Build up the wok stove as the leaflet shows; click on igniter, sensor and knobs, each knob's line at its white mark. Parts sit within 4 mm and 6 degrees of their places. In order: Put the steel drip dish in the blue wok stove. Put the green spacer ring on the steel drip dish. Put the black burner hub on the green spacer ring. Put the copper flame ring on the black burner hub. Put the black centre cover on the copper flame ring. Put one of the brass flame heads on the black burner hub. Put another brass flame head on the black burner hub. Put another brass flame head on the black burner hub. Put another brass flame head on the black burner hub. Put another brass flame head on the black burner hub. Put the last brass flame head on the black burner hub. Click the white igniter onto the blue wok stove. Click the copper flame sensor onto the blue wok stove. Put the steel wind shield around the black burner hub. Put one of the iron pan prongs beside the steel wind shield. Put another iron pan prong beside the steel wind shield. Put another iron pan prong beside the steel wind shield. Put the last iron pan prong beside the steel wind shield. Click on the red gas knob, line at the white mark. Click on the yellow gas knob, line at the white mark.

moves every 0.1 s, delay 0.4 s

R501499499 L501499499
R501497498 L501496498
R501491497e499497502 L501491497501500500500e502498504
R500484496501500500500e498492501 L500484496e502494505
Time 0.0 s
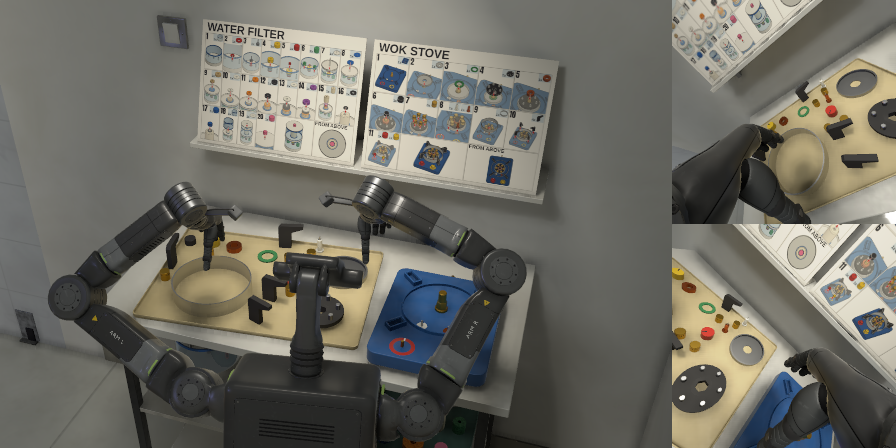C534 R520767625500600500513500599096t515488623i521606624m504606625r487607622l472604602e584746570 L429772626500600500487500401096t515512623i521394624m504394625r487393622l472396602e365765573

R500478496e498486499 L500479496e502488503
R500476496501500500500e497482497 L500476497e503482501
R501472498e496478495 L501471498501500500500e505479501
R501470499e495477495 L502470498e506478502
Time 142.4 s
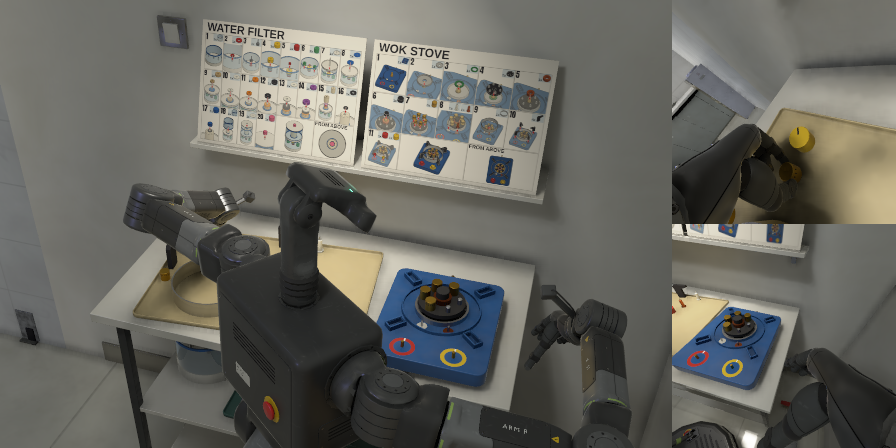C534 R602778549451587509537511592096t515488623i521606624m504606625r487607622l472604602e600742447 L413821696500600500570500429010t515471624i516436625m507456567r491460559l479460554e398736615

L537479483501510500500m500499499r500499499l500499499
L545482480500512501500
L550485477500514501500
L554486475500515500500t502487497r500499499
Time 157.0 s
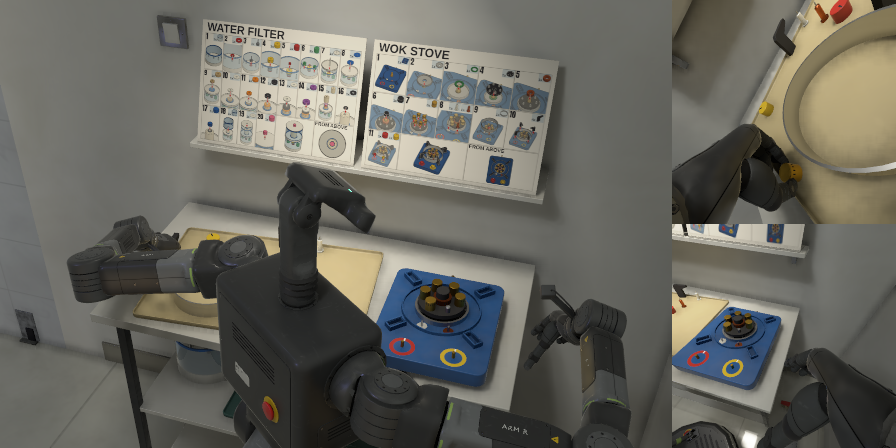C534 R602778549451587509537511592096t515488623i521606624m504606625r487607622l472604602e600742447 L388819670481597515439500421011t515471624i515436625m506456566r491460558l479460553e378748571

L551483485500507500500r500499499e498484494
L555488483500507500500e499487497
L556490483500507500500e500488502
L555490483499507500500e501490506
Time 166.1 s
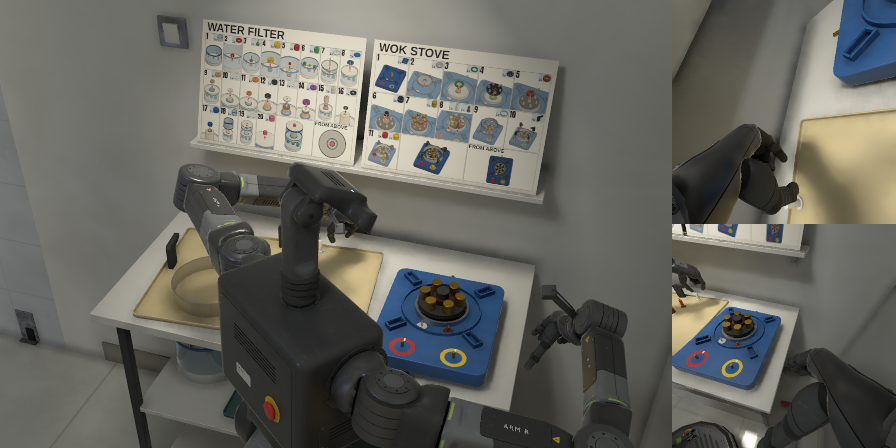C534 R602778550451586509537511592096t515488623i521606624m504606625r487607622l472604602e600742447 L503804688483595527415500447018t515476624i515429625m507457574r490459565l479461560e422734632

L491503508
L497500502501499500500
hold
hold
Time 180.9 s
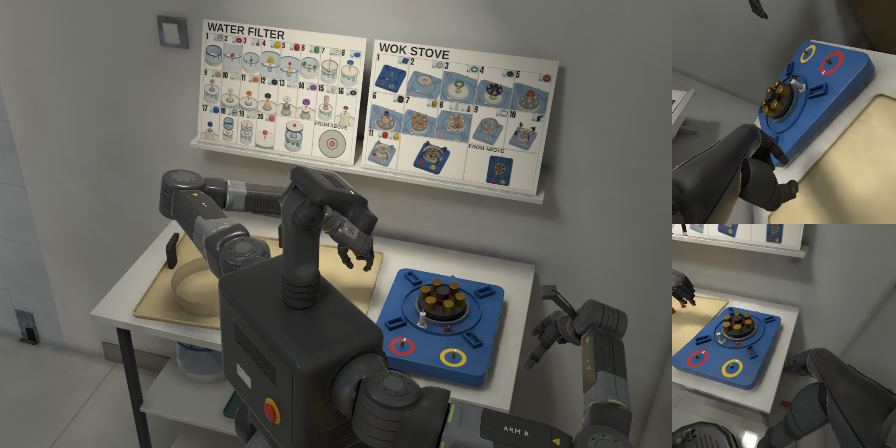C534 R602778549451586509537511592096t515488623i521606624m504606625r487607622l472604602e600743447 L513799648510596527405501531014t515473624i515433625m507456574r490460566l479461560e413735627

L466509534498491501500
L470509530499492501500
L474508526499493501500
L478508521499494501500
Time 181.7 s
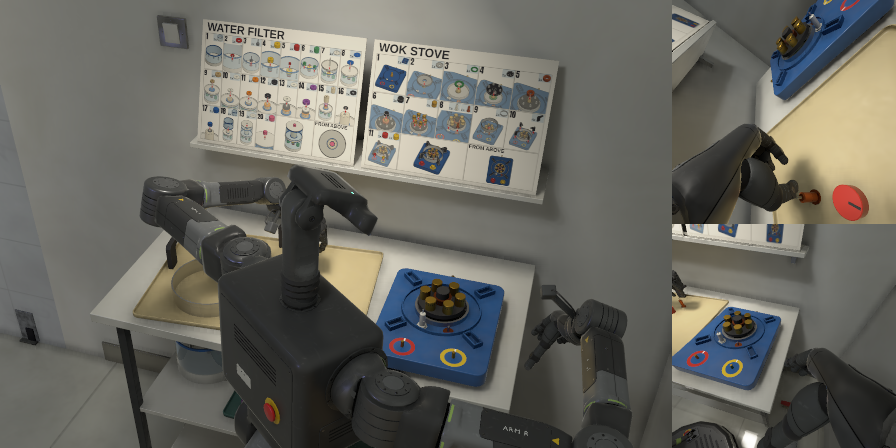C534 R602778550451587509537511592096t515488623i521606624m504606625r487607622l472604602e600743447 L484807677502598522400501506014t515473624i515433625m507456574r490460566l479461560e405736622

L501499499
hold
L501500499
L501503499
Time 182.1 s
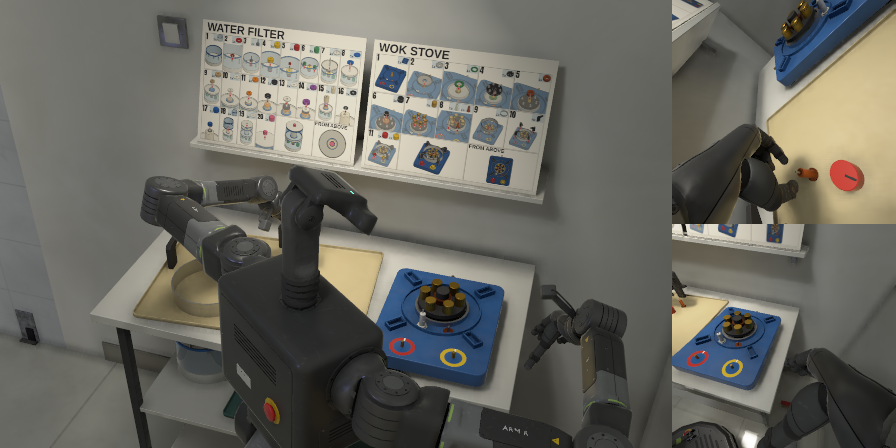C534 R602778550451587509537511592096t515488623i521606624m504606625r487607622l472604602e600743447 L479809682500598521400500501014t515473624i515433625m507456574r490460566l479461560e406736622

L501508498
L500513498
L500516499
L500516499
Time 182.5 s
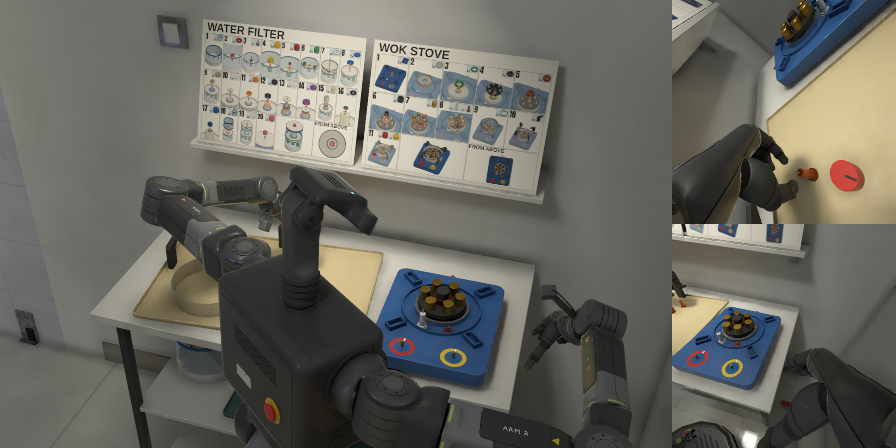C534 R602778549451586509537511592096t515488623i521606624m504606625r487607622l472604602e600743447 L479809682500598521400500501014t515473624i515433625m507456574r490460566l479461560e406736622

L500515499
L500512499
L501509499
hold
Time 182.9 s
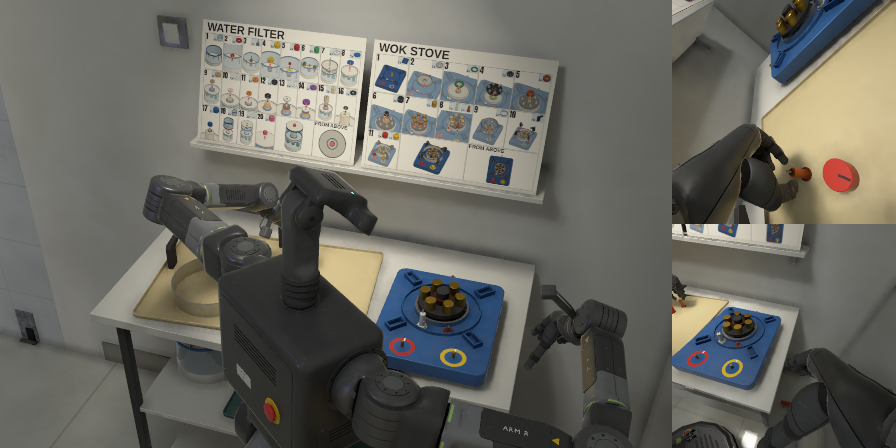C534 R602778550451587509537511592096t515488623i521606624m504606625r487607622l472604602e600743447 L479815682500598521400500501014t515473624i515433625m507456574r490460566l479461560e407736623

L500500499
hold
hold
hold
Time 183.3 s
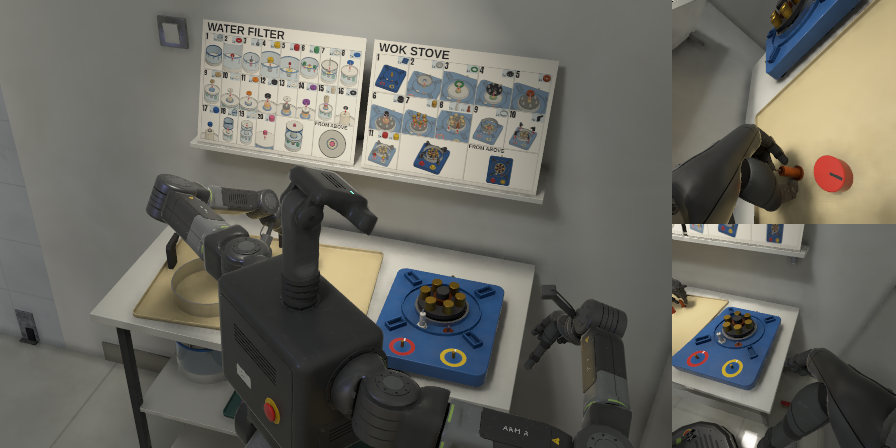C534 R602778550451587509537511592096t515488623i521606624m504606625r487607622l472604602e600743447 L480820682500598521400500501014t515473624i515433625m507456574r490460566l479461560e409736625

hold
L501499499
L502498498
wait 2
L500499499
hold
Lt500498500i500501500
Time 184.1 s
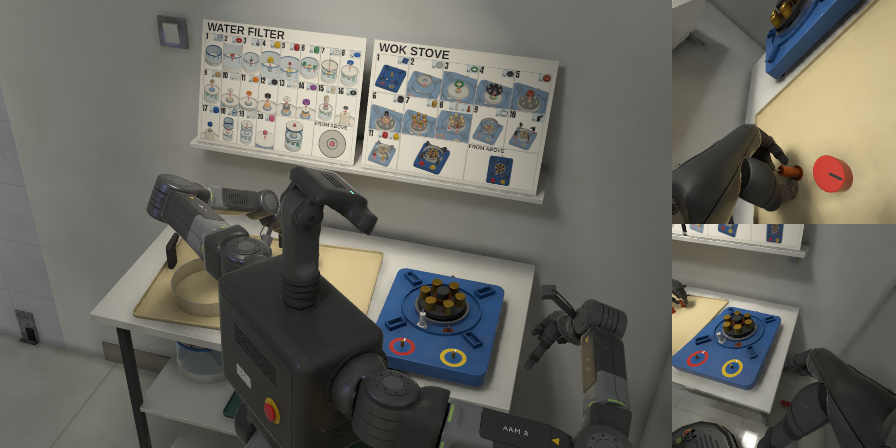C534 R602778550451587509537511592096t515488623i521606624m504606625r487607622l472604602e600743447 L480820682500598521400500501014t515473624i515433625m507456574r490460566l479461560e409736625

Lt500495500i500504500
hold
Lt499496500i500504500
Lt500496500i501504500
Lt500496500i501504500
Lt500496500i500504500
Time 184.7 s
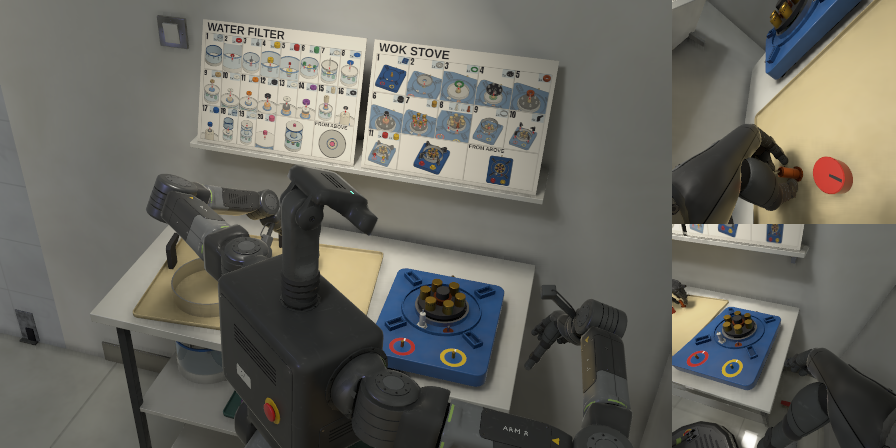C534 R602778550451587509537511592096t515488623i521606624m504606625r487607622l472604602e600743447 L480820681500598521400500501011t515471624i515434625m507456574r490460566l479461560e409736625

Lt500501500
Lt500495498i500505498
Lt501488496i502510496m500500497r500500497l501500498
Lt502483494i503514495
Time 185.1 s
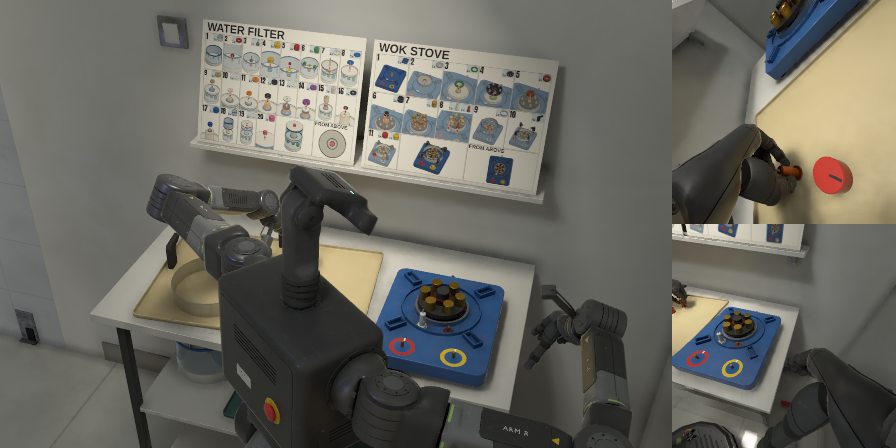C534 R602778550451587509537511592096t515488623i521606624m504606625r487607622l472604602e600743447 L480820681500598521400500501004t515467625i516439625m507456574r490460566l479461560e409736625

Li502513495m500500497r500500497l501500497
Lm500500497r500500497l501500497
Li502514495m500500497
Lm500500497r500500497l500500498
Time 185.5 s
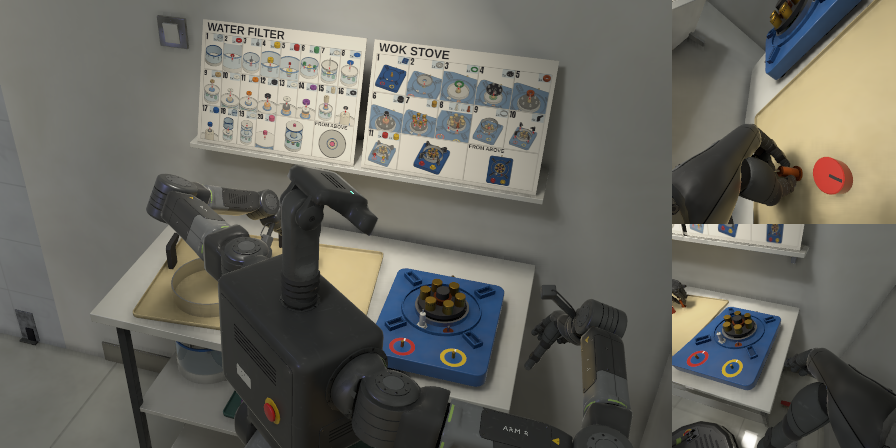C534 R602778550451587509537511592096t515488623i521606624m504606625r487607622l472604602e600743447 L480820681500598521400500501002t515466624i516441625m507456573r490460565l479461559e409736625

Lm500500497r500500497l500500498
L500495499
L501487498t501486496m500500497r499499498l500499498
L506480495
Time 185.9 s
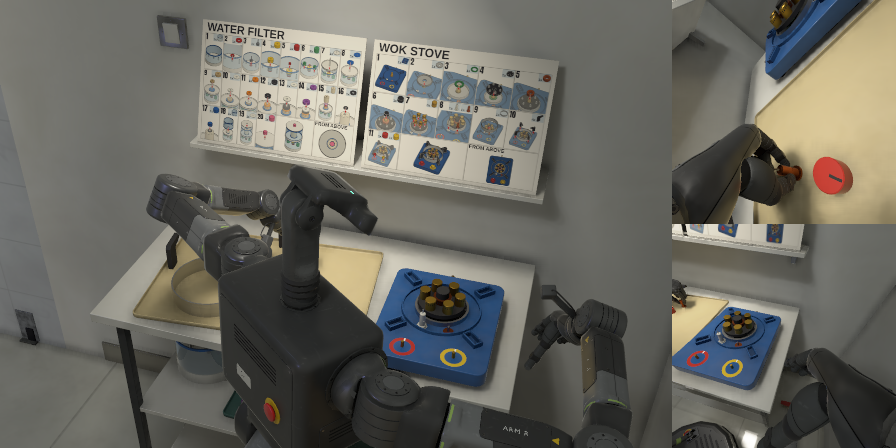C534 R602778550451587509537511592096t515488623i521606624m504606625r487607622l472604602e600743447 L480820681500598521400500501001t515464624i516441625m507456569r491460561l480461555e409736625

L514477488
L523478479m500499498r500499499l500499499
L531480472500499500500
L537482468
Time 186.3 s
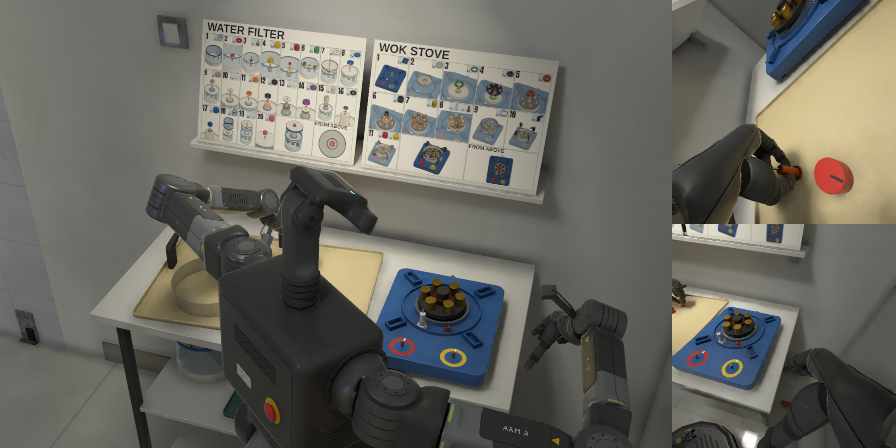C534 R602778550451586509537511592096t515488623i521606624m504606625r487607622l472604602e600743447 L480818681500598521400500501001t515464624i517441625m507456566r490460558l479461553e409736624

L540483465r500499499l500499499
L542482463500500499500
L543482462
L542483462
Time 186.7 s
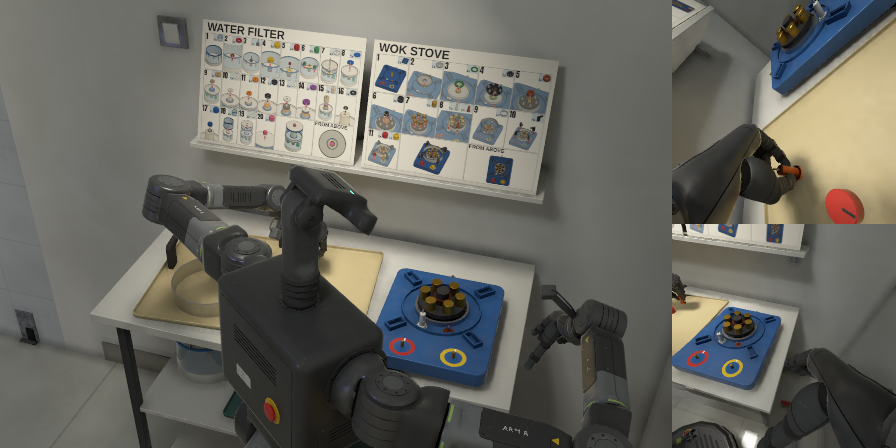C534 R602778549451586509537511592096t515488623i521606624m504606625r487607622l472604602e600743447 L488810674500598521400500501002t515464624i517441625m507455563r490459557l478459552e407735623

L541484463500499500500
L542484463
L543485462500499499500
L543486462e535498518
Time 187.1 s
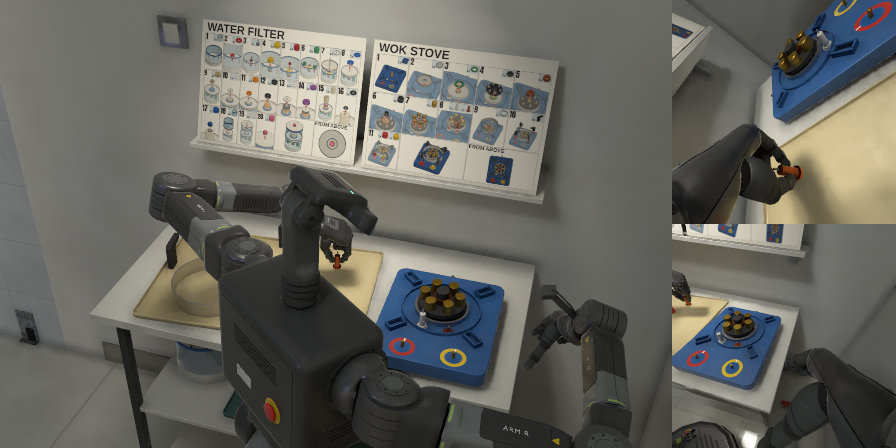C534 R602778550451586509537511592096t515488623i521606624m504606625r487607622l472604602e600743447 L504804660501598521400501501002t515464624i517441625m507455563r490458556l478458551e410735626

L542486463
L542486463500499499500
L542488462
L542488462
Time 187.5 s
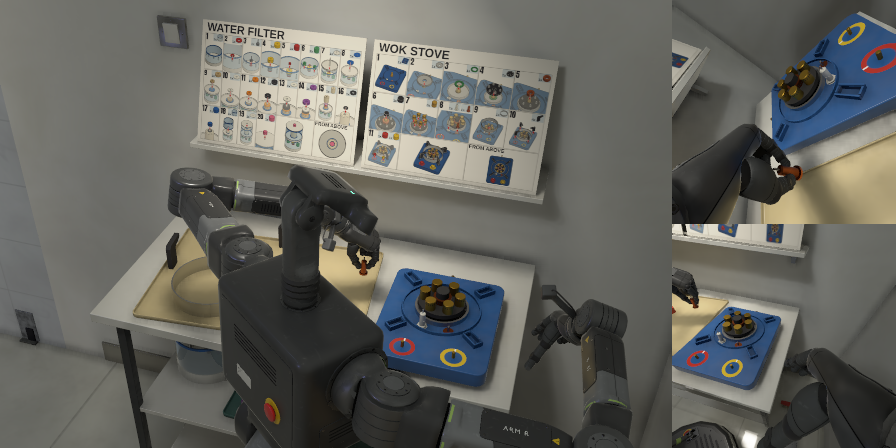C534 R602778549451587509537511592096t515488623i521606624m504606625r487607622l472604602e600743447 L521798646501598522400501500002t515464624i517441625m507455563r490458556l478458551e420735632

L542488462e555497509
L542491462500499500500e558494506
L542494463
L540500464
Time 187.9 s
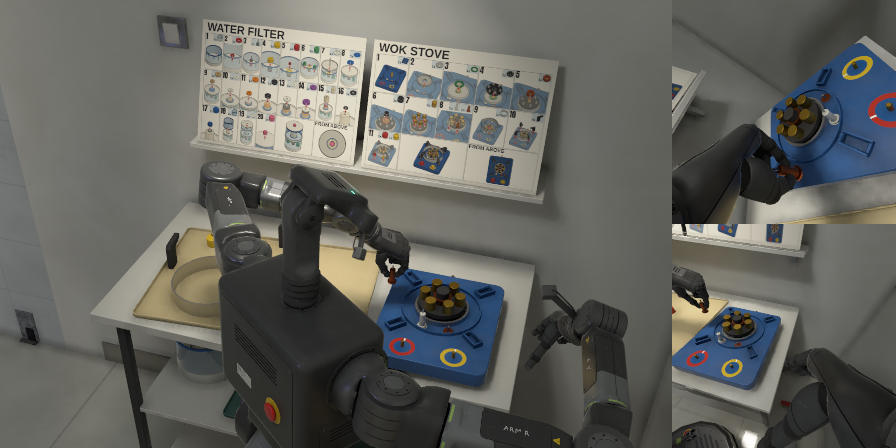C534 R603778549451586509537511592096t515488623i521606624m504606625r487607622l472604602e600743447 L538793631501598521400502498002t515464624i517441625m507455563r490458556l478458551e437735638

L537505466500500499500
L529514473t503486495r500499499
L520522481
L510527490
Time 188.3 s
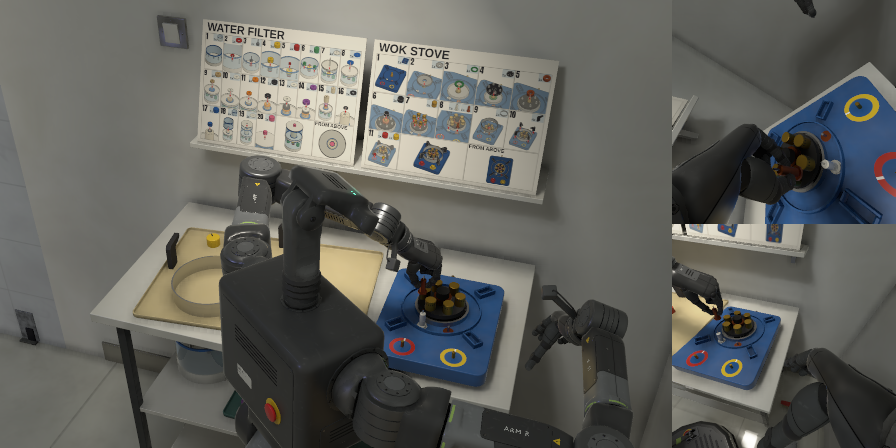C534 R603778549451586509537511592096t515488623i521606624m504606625r487607622l472604602e600743447 L555790616501598521400501497002t515464624i517441625m507455563r490458556l478458551e460733640

L503526496
L500519499
hold
hold
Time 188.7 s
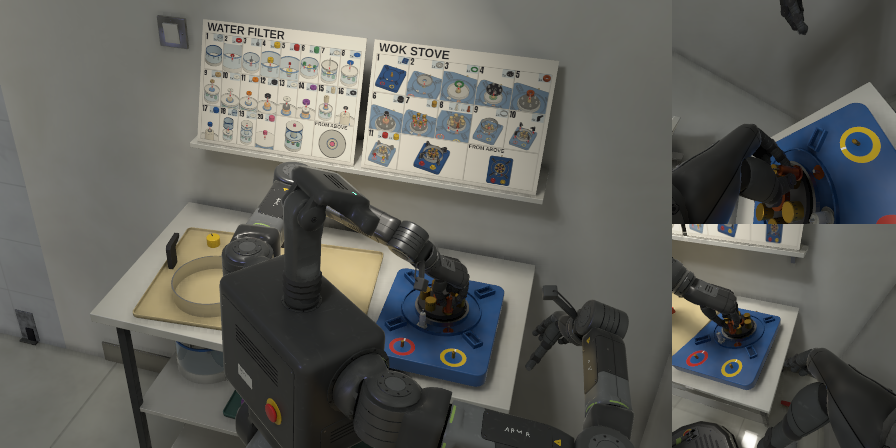C534 R603778549451586509537511592096t515488623i521606624m504606625r487607622l472604602e600743447 L568795605501598521400502497002t516464624i517441625m507455563r490457556l478458551e477737638

L499498500
hold
hold
hold
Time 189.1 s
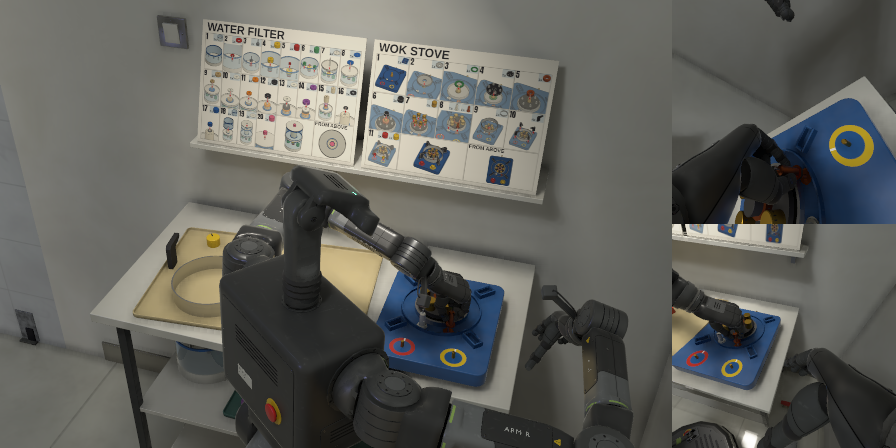C534 R603778549451586509537511592096t515488623i521606624m504606625r487607622l472604602e600743447 L569803604501598521400502497002t516464624i516441625m507455563r490457556l478458551e479742637

L498499500
L497499501t501487495
Le500496500
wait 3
L499500499
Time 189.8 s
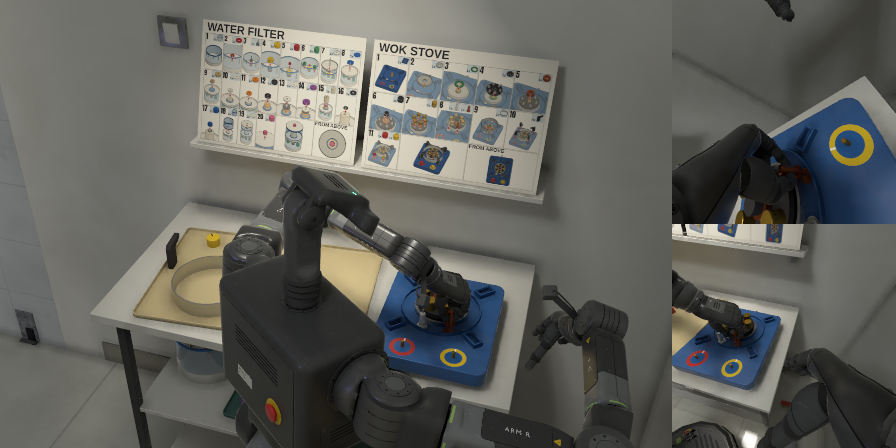C534 R603778549451586509537511592096t515488623i521606624m504606625r487607622l472604602e600743447 L568803604501598521400502497002t516464624i517441625m507455563r490457556l478458551e478742637

L499501499
L498503500
L498505500499499500500
L498506500
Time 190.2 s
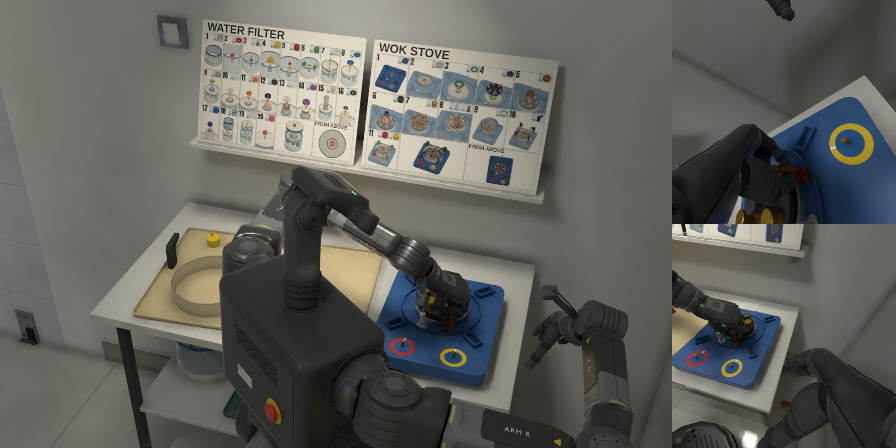C534 R603778549451586509537511592096t515488623i521606624m504606625r487607622l472604602e600743447 L568803604501598521400502497002t516464624i517441625m507455563r490457556l478458551e479741637

L499505500
L499505500
L499505499
L499505499
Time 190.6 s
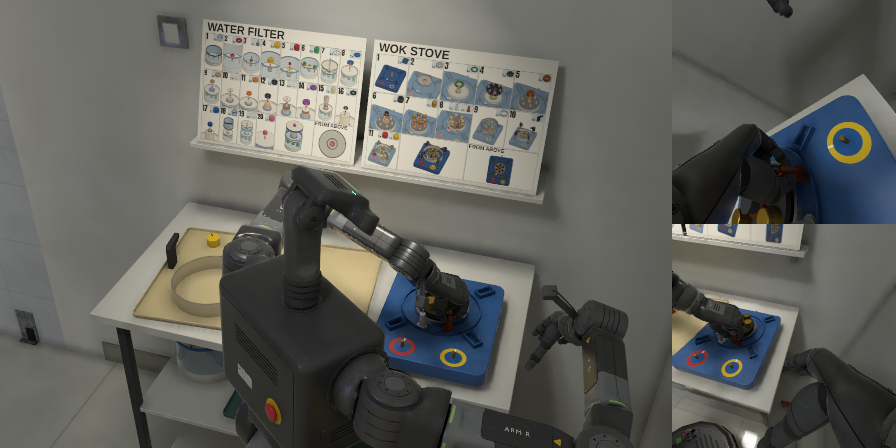C534 R603778549451586509537511592096t515488623i521606624m504606625r487607622l472604602e600743447 L568805604501598521400502497002t516464624i517441625m507455563r490457556l478458551e478742637

L499505499
L499505500
L499505500
hold
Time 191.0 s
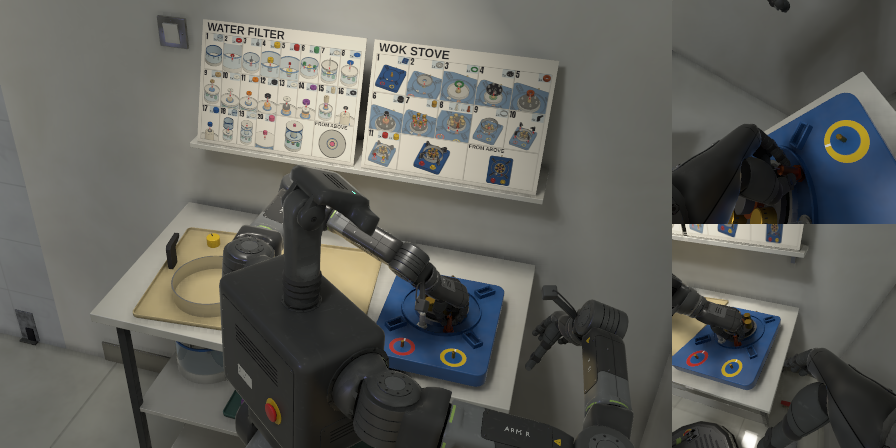C534 R603778549451586509537511592096t515488623i521606624m504606625r487607622l472604602e600743447 L568807604501598520400502496002t516464624i516441625m507455563r490457556l478458551e478743637

L499499500
hold
hold
hold
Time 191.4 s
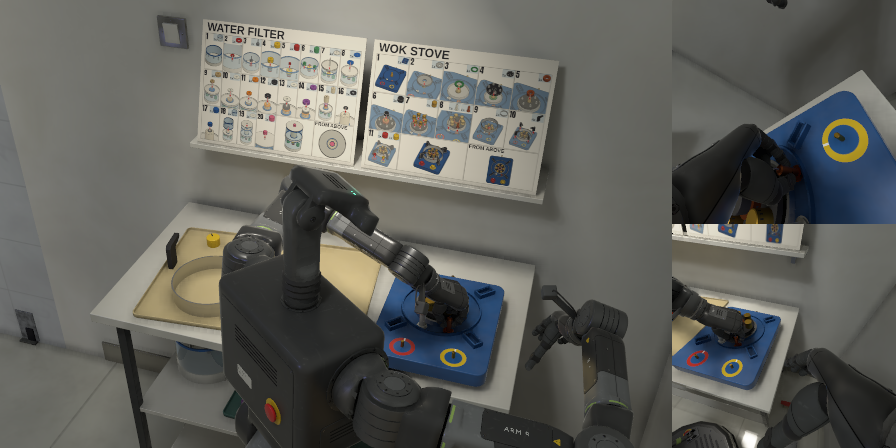C534 R603778549451586509537511592096t515488623i521606624m504606625r487607622l472604602e600743447 L568809604502598521400502497002t515464624i516441625m507455563r490457556l478458551e479744637

hold
hold
L499503500
L499507500
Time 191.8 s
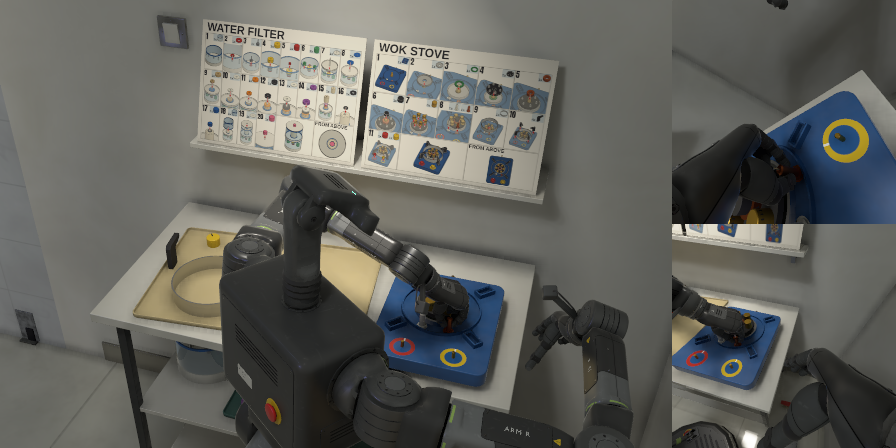C534 R603778549450586509537511592096t515488623i521606624m504606625r487607622l472604602e600743447 L568808604501598520400502497002t516464624i516441625m507455563r490457556l478458551e479744637

L499511499
L498515500
L498518500
L498517501
L498516500
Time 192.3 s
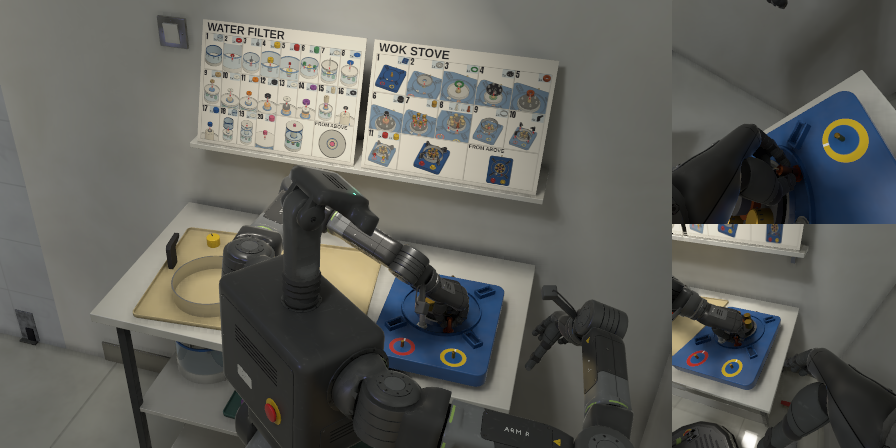C534 R603778549451586509537511592096t515488623i521606624m504606625r487607622l472604602e600743447 L568809604502598521400502497002t515464624i516441625m507455563r490457556l478458551e479744637

hold
L496510500
L496504500
L496500500
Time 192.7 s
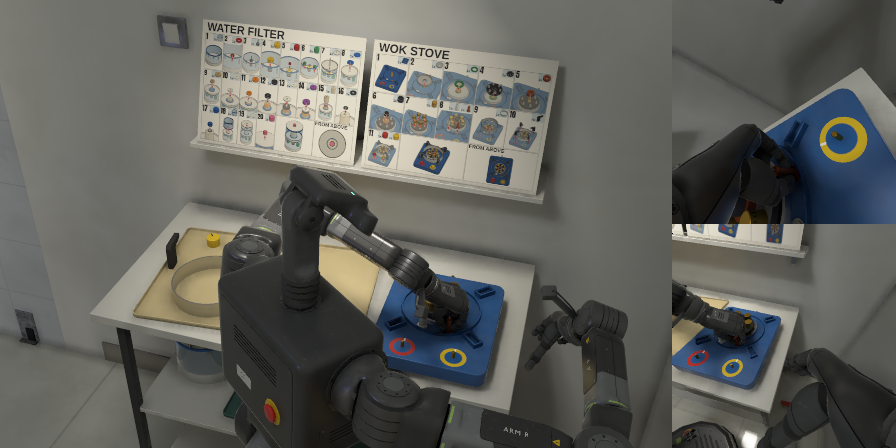C534 R602778549451586509537511592096t515488623i521606624m504606625r487607622l472604602e600743447 L569811604503598521400503497002t514466624i517444624m507454560r490457556l478458551e479746637

L497496500
L497494499
L498493499
hold
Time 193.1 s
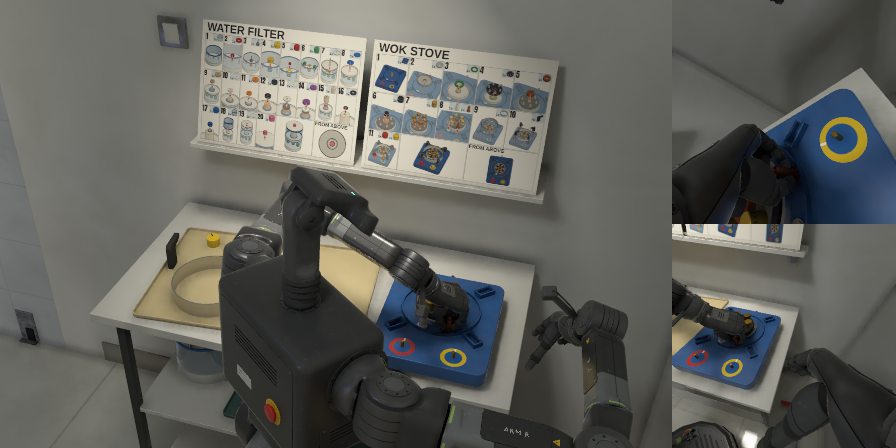C534 R603778549451586509537511592096t515488623i521606624m504606625r487607622l472604602e600743447 L568811604502598520400502497002t514466624i517443624m507454561r490457556l478458551e479746637

Lt502487496i502514495
hold
hold
L499496500t501494498i500508497
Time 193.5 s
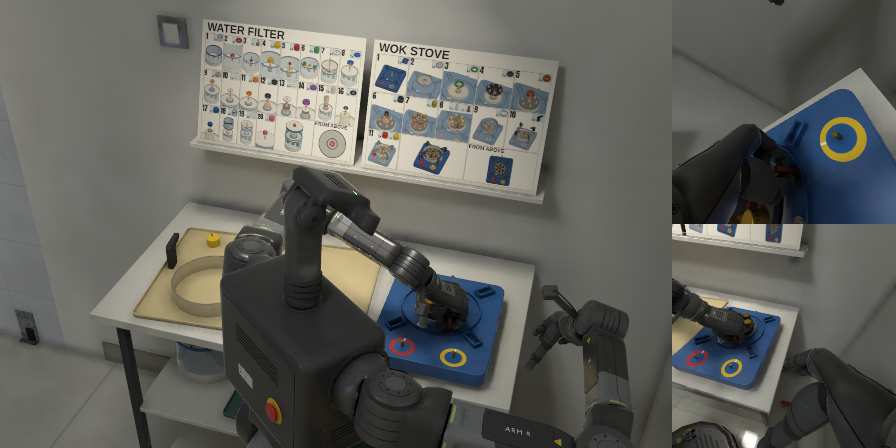C534 R603778549450586509537511592096t515488623i521606624m504606625r487607622l472604602e600743447 L568810604501598520400501497002t514464624i517442625m507455563r490457556l478458551e479746637

Lt500501500i499500500
Li500499500
L499495500t500502500i500499500
L499495500t500502500i500499500
L500495500t500503500i500499500
L500492500t500503500i500498499
L499487500
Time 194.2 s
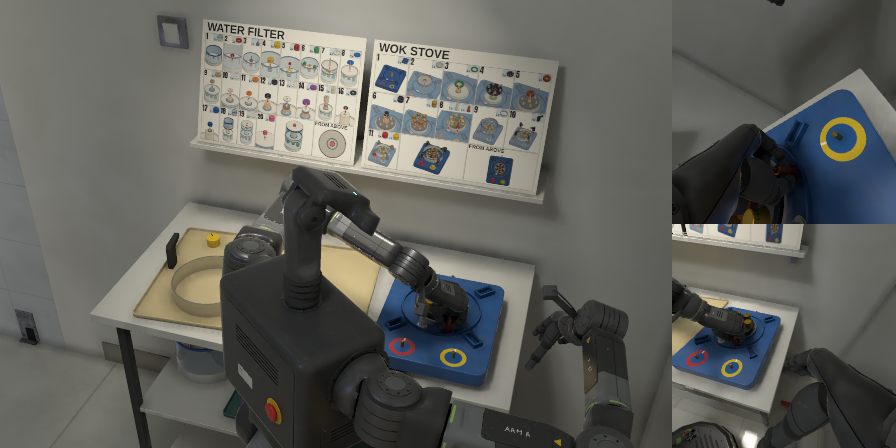C534 R603778549451586509537511592096t515488623i521606624m504606625r487607622l472604602e600743446 L568810604501598520400502497004t514465624i516439626m507455563r490457556l478458551e478745637

L496482501t501502500m500501505r500501502l500501501e497488502
L494479502t501502500i499499500m500501506r500502506l501502505
L492477503m500500506r500501504l500501504
L491478504500499501500m499501506r500501507l500501503
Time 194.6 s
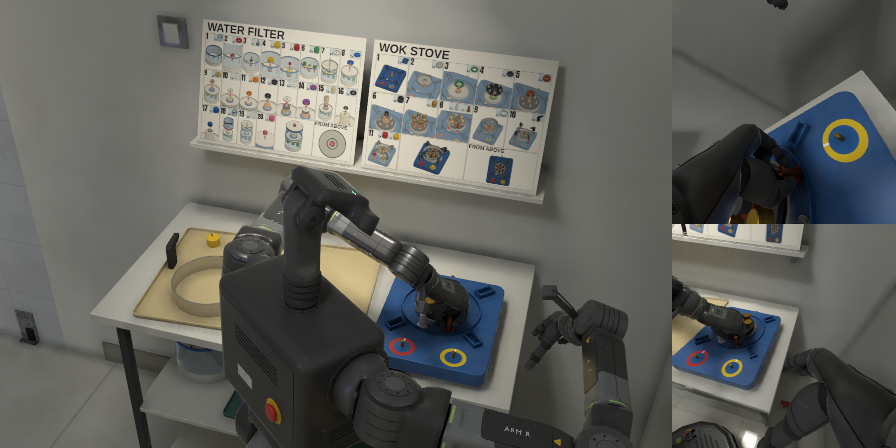C534 R603778549451586509537511592096t515488623i521606624m504606625r487607622l472604602e600743447 L568808604501598520400502497007t514468624i517438625m507455563r490457556l478458551e478744637

L493486503m499501505l501502503
L497493501r500501505
Lm500500502l501501502
Li499500500l500500501
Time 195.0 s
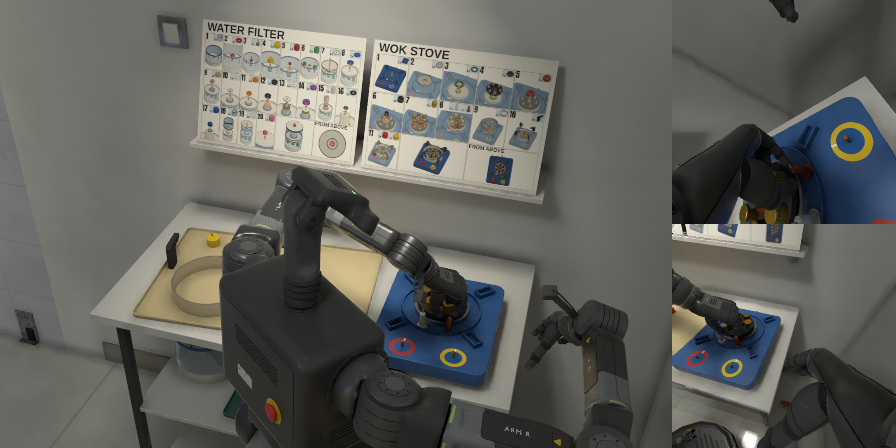C534 R603778549451586509537511592096t515488623i521606624m504606625r487607622l472604602e600743447 L566800605501598520400502496010t515471624i516436625m507456568r490459560l478460555e476740638

hold
Lt500502501i499498501m500499501
Lt500510503i500488503m500499512r500501505l500500502
Lt500524502i502476502m499490532r499499524l502504512
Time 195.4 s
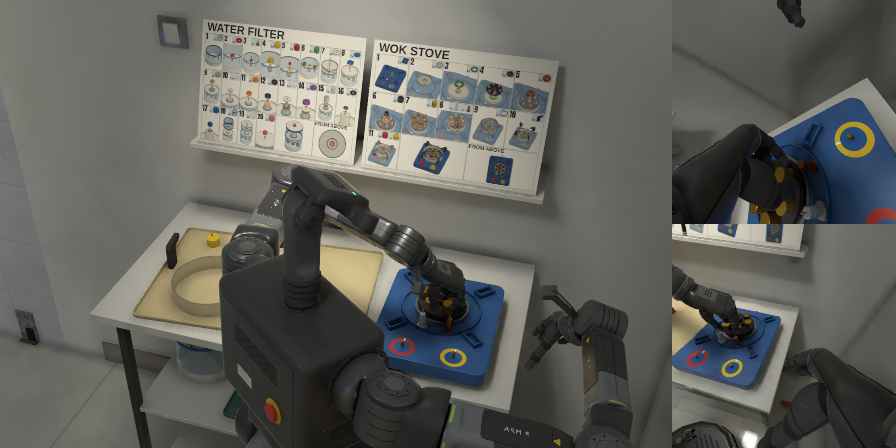C534 R603778549451586509537511592096t515488623i521606624m504606625r487607622l472604602e600743447 L565797606500598520400501496010t515471624i516436625m506457573r490460566l479462558e475738639

Lt501533499i502470499m497462546r497473550l499490539
Lt501531496i504475497m497441536r496443549l494457547
Li504484497m499449517r498442528l491436530
Li504491498r500459504l494449506
L499499500m501491500r501482498l499473493
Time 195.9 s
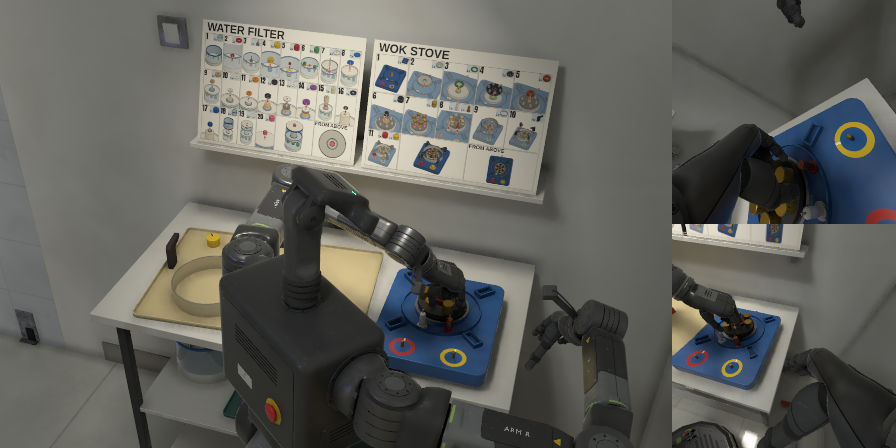C534 R603778549451586509537511592096t515488623i521606624m504606625r487607622l472604602e600743447 L565797606500598520400501496028t515482627i515422628m506456589r490462575l479464562e475738638

Ll500489495
L498499501t500492502i500505501m500502500r500501499l500502501
L490496505499499500500t500486502i500511502m500509500r500509500l500509504
L479491510499498501500t500483502i500512501m500511500r500511500l500508504
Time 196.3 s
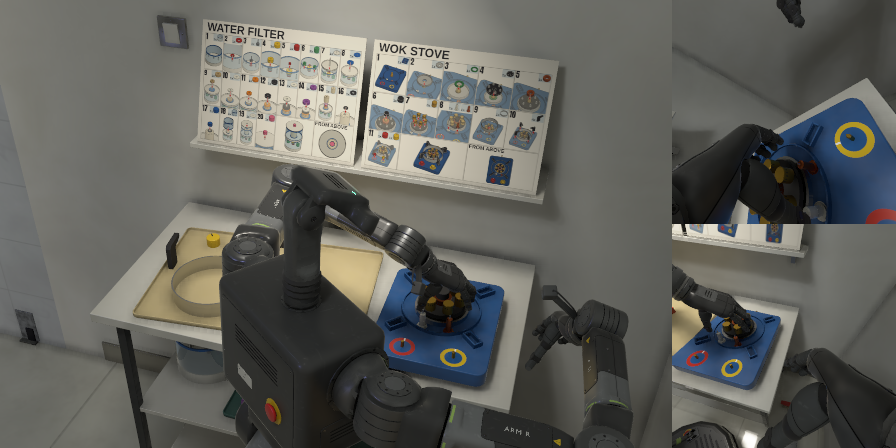C534 R603778549451586509537511592096t515488623i521606624m504606625r487607622l472604602e600743447 L565797606500598520400501496096t515512623i520396625m504396625r487401623l472406607e475738638

L468488516498496501500t499488500i500512500m500512500r500512500l501508503
L461488520498495502500t499490500i500510500m500512500r500511500l501509502
L455491524498495503500t500489500i500510500m500512500r500512500l500510501e451491502
L451494526498495503500t500488500i500511500m500512500r500512500l500512500
